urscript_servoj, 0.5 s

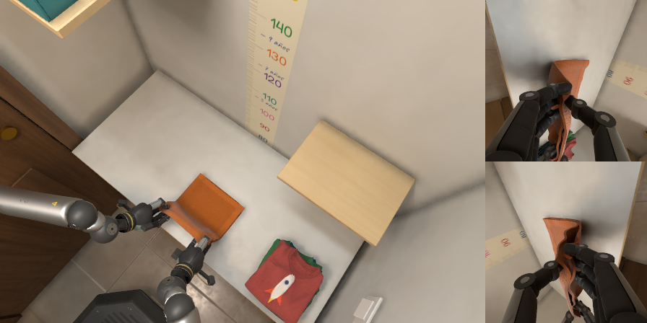R joints 74 40 -92 104 -41 -41 -47, 653 -102 120, 65 20 -73, -75 8 -65, 3, tips 0 -8 143, 23 5 145, 0 12 147, -23 6 145. L joints 73 34 -89 101 -49 -46 -43, 655 73 119, 65 -16 -74, 75 6 65, 2, tips 0 6 143, 23 -2 144, 0 -14 148, -23 -6 145. Torso joints 744. Base. Camera 637 -269 1176, 28 21 -94, 62 -78 1
servoj([1.2988, 0.7045, -1.6099, 1.8168, -0.7218, -0.7188, -0.8150]) # right
rq_move(249) # right
set_thumb([0.000, -0.008, 0.143]) # right
set_index([0.023, 0.005, 0.145]) # right
set_middle([0.000, 0.012, 0.147]) # right
set_ring([-0.023, 0.006, 0.145]) # right
servoj([1.2686, 0.5938, -1.5481, 1.7645, -0.8470, -0.7986, -0.7513]) # left
rq_move(251) # left
set_thumb([0.000, 0.006, 0.143]) # left
set_index([0.023, -0.002, 0.144]) # left
set_middle([0.000, -0.014, 0.148]) # left
set_ring([-0.023, -0.006, 0.145]) # left
set_torso([0.744])
set_base([0.000, 0.000, 0.0000])

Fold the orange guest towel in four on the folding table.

servoj([1.3813, 0.5873, -1.5303, 1.5754, -1.0314, -0.4017, -0.7297]) # right
rq_move(255) # right
set_thumb([0.000, 0.002, 0.138]) # right
set_index([0.023, 0.002, 0.144]) # right
set_middle([0.000, 0.001, 0.143]) # right
set_ring([-0.023, 0.002, 0.144]) # right
servoj([1.3418, 0.4809, -1.4594, 1.5149, -1.1277, -0.4954, -0.7023]) # left
rq_move(255) # left
set_thumb([0.000, -0.005, 0.138]) # left
set_index([0.023, -0.002, 0.143]) # left
set_middle([0.000, -0.001, 0.143]) # left
set_ring([-0.023, -0.001, 0.143]) # left
set_base([0.000, 0.000, 0.0005])
